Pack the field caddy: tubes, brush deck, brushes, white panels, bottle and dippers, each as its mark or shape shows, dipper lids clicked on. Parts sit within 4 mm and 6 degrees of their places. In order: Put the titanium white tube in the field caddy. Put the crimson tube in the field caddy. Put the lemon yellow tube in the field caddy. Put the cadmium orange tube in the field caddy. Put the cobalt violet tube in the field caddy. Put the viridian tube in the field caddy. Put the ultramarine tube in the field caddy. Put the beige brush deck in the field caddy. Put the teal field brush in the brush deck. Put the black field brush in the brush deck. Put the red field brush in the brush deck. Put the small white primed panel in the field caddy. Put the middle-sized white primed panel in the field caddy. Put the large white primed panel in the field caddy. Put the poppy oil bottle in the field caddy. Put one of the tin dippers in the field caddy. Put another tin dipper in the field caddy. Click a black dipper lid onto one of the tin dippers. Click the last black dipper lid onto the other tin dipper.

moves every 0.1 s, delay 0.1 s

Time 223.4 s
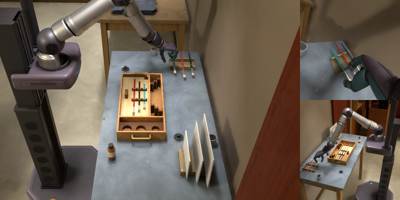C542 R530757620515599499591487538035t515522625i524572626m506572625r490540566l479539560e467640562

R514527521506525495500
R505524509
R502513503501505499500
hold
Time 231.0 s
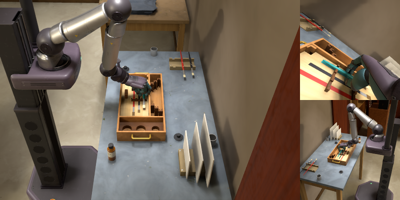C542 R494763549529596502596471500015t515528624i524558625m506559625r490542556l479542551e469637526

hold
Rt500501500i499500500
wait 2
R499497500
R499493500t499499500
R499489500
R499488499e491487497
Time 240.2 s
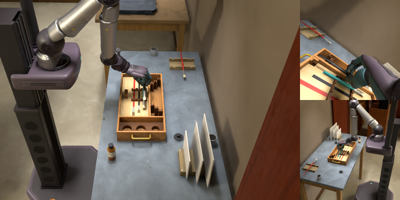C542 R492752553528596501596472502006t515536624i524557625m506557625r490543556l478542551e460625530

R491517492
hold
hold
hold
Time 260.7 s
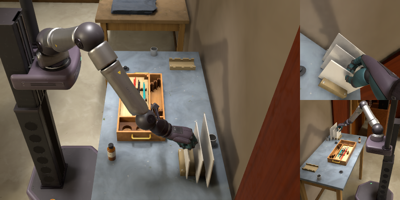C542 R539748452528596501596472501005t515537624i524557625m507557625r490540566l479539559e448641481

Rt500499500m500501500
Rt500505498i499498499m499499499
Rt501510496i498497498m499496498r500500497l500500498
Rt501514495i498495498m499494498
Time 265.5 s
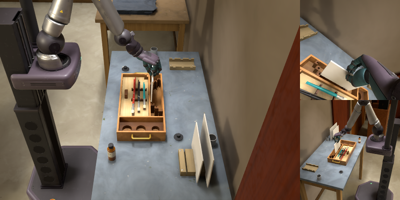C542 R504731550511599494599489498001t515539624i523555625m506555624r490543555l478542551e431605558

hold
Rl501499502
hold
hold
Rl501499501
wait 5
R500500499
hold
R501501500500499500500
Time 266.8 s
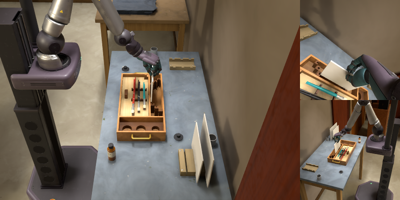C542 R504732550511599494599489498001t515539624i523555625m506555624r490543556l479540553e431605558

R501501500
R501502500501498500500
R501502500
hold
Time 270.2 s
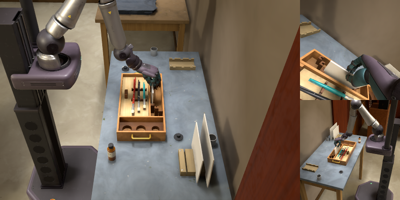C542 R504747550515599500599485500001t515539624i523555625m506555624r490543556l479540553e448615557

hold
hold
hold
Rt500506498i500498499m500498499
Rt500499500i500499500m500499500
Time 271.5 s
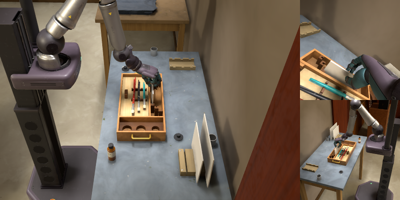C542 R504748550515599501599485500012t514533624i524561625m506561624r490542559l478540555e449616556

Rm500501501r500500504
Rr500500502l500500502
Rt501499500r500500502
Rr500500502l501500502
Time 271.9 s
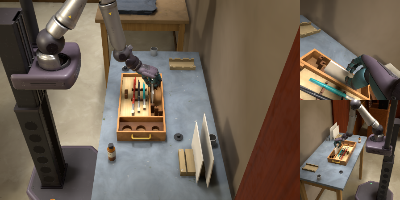C542 R504748550515599501599485500014t514533624i524561625m506562625r490541563l478540557e449616556

R499497499r500500502
R499483498
R501469495r500499501l500499501
R508463480500500499500
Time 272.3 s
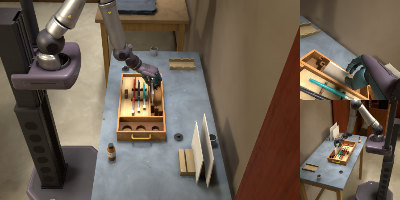C542 R504745549515599501599485500015t515532624i524561625m506562625r490541566l479540559e448615556

R516467461
R525476443500500498500
R530485432500499498500
R532490427500499497500
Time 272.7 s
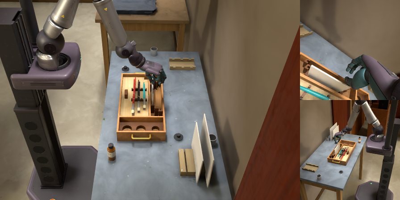C542 R510735537517599501599483500015t515532624i524561625m506562625r490540566l478539560e441608545

R532492425500500497500
R531493424500500497500
R531493424500500497500e506514446
R531493424500500497500
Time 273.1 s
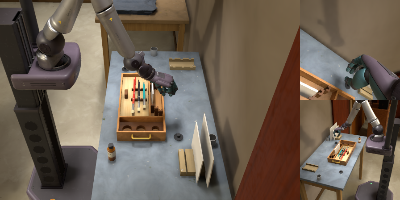C542 R522733513519598501598481501015t515532624i524561625m506562625r490540566l478539560e444610526

R532492425499500496500
R532492425
R532493425499499497500
R532493425500500497500
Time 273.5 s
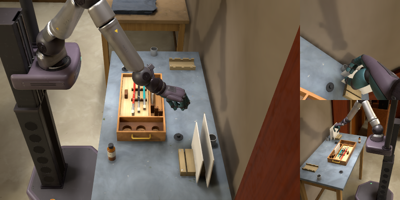C542 R533731488523597501597477501015t515532624i524561625m506562625r490540566l478539560e445616509

R532493426500500497500
R531495427500500497500
R529498432499500497500
R521510448
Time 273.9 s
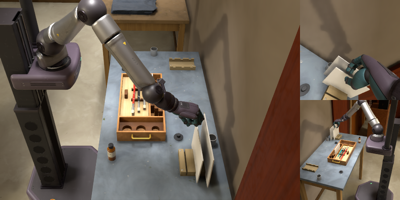C542 R544729463526597501597474501015t515532624i524561625m506562625r490540566l478539560e449626498

R513519468499500498500
R506519486
hold
R500503500
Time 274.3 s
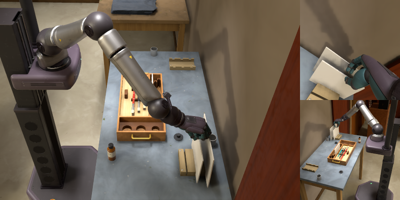C542 R549734452527596500596473502015t515532624i524561625m506562625r490540566l478539560e454637492

hold
hold
hold
hold
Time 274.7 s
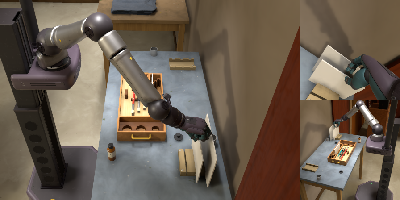C542 R549735451528596500596472502015t515532624i524561625m506562625r490540566l478539560e455638491

hold
hold
R499498502
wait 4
R498510502
R498519502
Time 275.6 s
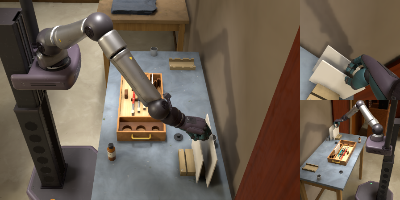C542 R549734452527596500596473502015t515532624i524561625m506562625r490540566l478539560e455638491

R498521502501500500500
R499514501
R499506501
R499502501
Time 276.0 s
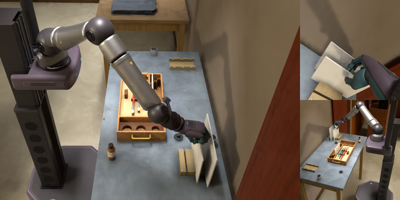C542 R549740452527596501596473502015t515532624i524561625m506562625r490540566l478539560e456641490

hold
hold
Rt500504501i500496501m500495500
hold
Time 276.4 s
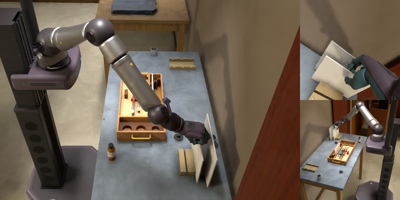C542 R549741452527596501596473502015t515532624i524561625m506562626r490540566l478539560e456642489

Rt500505500i500495500m500494500
Rt500506500i500493500m500494500
Rt500506500i500494500m500494500
Rt500501499i500497499m500499499
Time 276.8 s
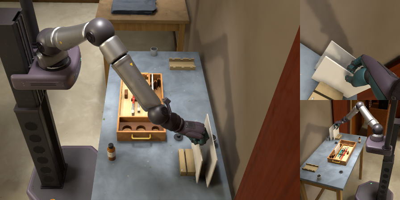C542 R549741452527596501596473502003t515537625i524555626m507555626r490540566l478539560e456642489

Rt500506497i499498498m499497498r500500499l501500499
Rt501512495i498496497m499495496r500500497l501500497
Rt501514495i498495498m499494497
Rr500500497l501500497
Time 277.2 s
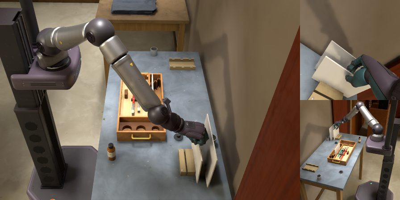C542 R549741452527596501596473502001t515538624i523554625m506554625r490540564l479539558e456642489

Rr500500497l501500497
Ri499494498r500500497
Rr500500497l500500498
Rr500500497l500500498
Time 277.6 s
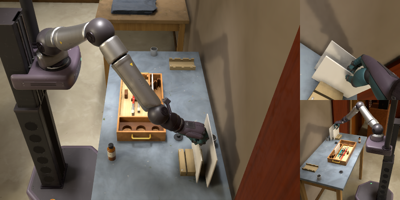C542 R549741452527596501596473502001t515538624i523554625m506554625r490540561l479539555e456642489

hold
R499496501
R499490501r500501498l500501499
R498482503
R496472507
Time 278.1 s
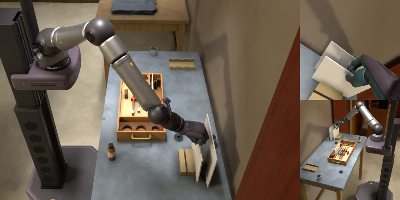C542 R549740452527596501596473502001t515538624i523554625m506554625r491540558l479539553e456641490

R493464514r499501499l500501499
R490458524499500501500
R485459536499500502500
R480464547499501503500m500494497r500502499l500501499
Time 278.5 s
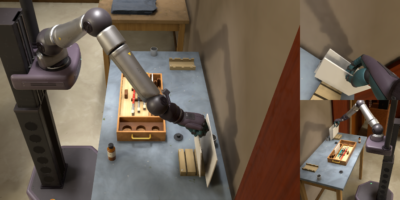C542 R548730456527596501596473501001t515539624i523554626m506554625r490541557l478541551e453633494

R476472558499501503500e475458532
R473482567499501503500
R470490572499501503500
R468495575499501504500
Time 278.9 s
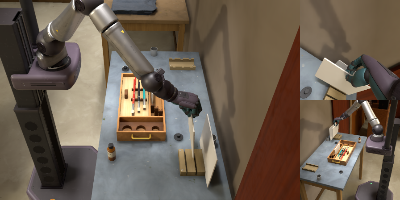C542 R541720473525597499597475501001t515539624i523554626m506554625r490543556l478542551e445618505

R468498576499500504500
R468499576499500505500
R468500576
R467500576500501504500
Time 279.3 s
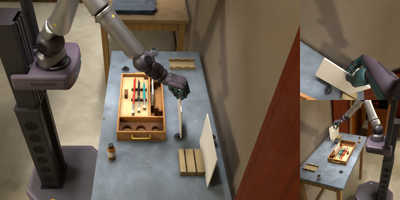C542 R531719498521598498598479500000t515539624i523554626m506554625r490543556l478542551e437609517

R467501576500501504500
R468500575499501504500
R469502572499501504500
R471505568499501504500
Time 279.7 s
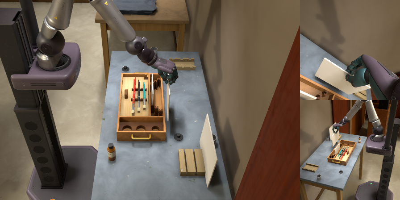C542 R520719523516599497599483500000t515539624i523554626m506554625r490543556l478542551e432603535

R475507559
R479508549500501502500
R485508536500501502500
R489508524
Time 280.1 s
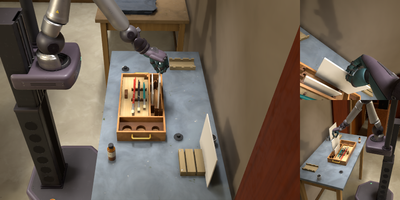C542 R512721544513599496599487498000t515539624i523554626m506554625r490543556l478542551e426603554

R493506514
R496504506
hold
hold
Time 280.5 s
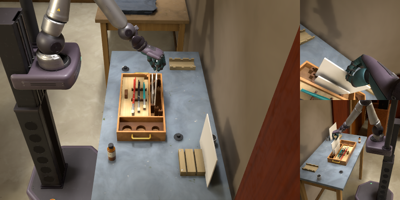C542 R509724550511599495599488498000t515539624i523554626m506554625r490543556l478542551e425604561

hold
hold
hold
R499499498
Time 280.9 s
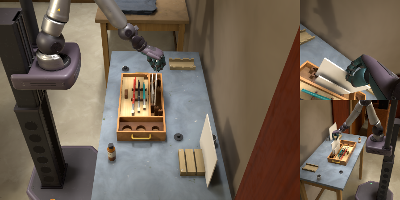C542 R509724551511599495599488498000t515539624i523554626m506554625r490543556l478542551e426604561

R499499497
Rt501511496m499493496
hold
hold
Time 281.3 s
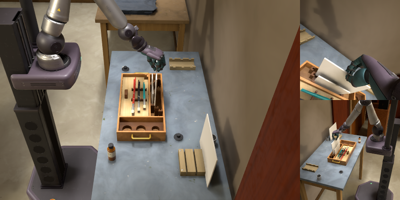C542 R509724550512599495599488498000t515539624i523554626m506554625r490543556l478542551e426604560

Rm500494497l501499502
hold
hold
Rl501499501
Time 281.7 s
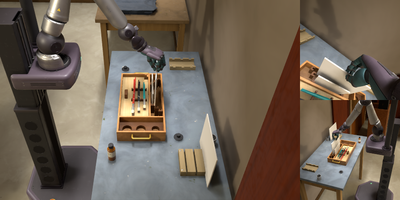C542 R509724550511599495599488498000t515539624i523554626m506554625r490543556l479541552e426604560

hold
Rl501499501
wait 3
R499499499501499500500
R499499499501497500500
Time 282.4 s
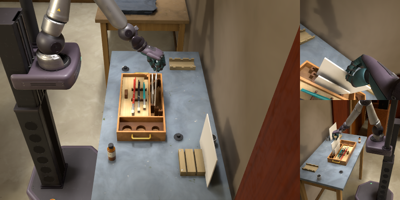C542 R509724550511599495599488498000t515539624i523554626m506554625r490543556l479540553e426604560

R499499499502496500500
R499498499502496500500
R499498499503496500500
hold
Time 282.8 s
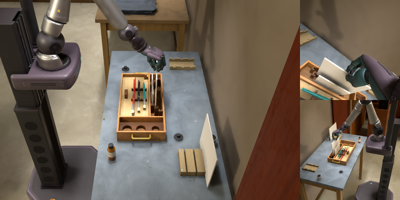C542 R509724550511599497599489501000t515539624i523554626m506554625r490543556l479540553e427603556

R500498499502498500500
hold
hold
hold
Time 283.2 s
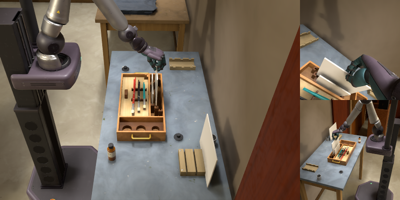C542 R509724550511599500599489504000t515539624i523554626m506554625r490543556l479540553e427603552

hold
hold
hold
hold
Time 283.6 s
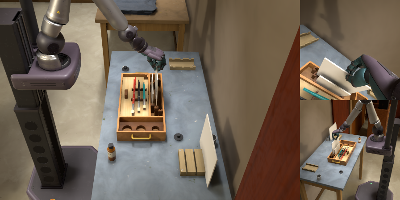C542 R509724550511599500599489504000t515539624i523554626m506554625r490543556l479540553e427603552

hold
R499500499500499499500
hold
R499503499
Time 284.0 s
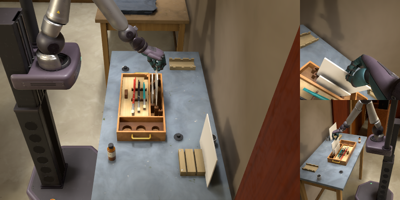C542 R509724550512599500599488504000t515539624i523554626m506554625r490543556l479540553e427603552

R499505499500500500500
R499506501
R499505502
R498506502
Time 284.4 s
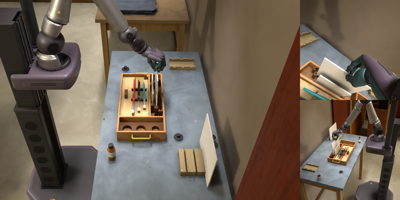C542 R509725551512599500599488505000t515539624i523554626m506554625r490543556l479540553e429603553

R498508501
hold
hold
R499500499
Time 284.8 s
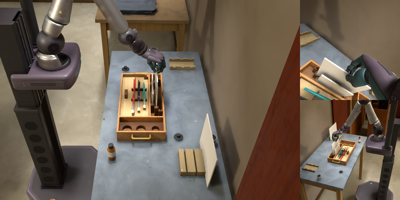C542 R509728551512599500599488505000t515539624i523554626m506554625r490543556l479540553e431605555

hold
hold
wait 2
R499511497502500500500
R499523494503500500500
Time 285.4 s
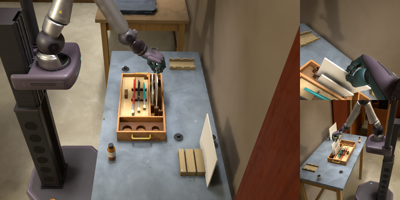C542 R509728551512599500599488505000t515539624i523554626m506554625r490543556l479540553e431605555

R499530493504500500500
R499529493504500500500
R498519495
R498509496502500500500
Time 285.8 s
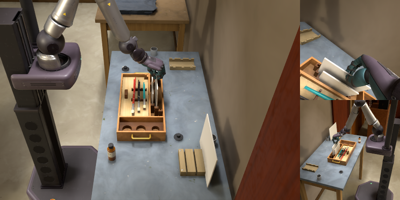C542 R509738550512599504599488504000t515539624i523554626m506554625r490543556l479540553e440609555

hold
R499500499
hold
hold
hold
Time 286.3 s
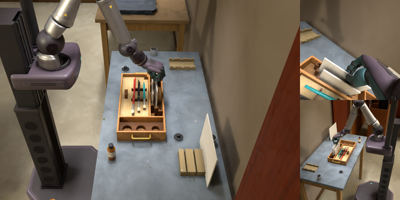C542 R509739549512599505599488504000t515539624i523554626m506554625r490543556l479540553e442611554

Rt501508497i499496498m500495498l500499501
Rt500503499i500499499m500498499
Rt500499500i500501500m500501500l500501500
Rt500497500i500503500m500503500l500501500
Rt500495500i500505500m500505500
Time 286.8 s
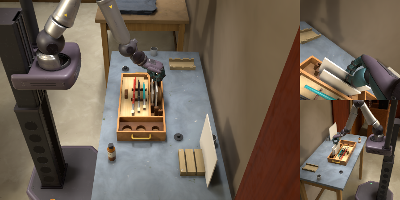C542 R509739549512599505599488504002t515537624i524555625m506555625r490543556l479539553e442611554

Rt500494500i500507500m500507500r500498503l500500502
Rt500497500i500505500m500505500r500498506l500500503
Ri500502500r500500505
Rr500500503
